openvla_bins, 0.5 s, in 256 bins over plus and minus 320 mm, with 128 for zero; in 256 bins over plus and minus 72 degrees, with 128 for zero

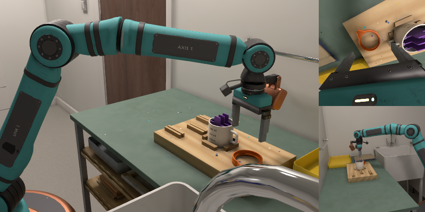R 264 71 956, 0 93 37, -46 -33 82, 106. Base. Camera 574, -1 -93 -37

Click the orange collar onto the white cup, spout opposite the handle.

129 145 132 128 113 122 246 128 128 128
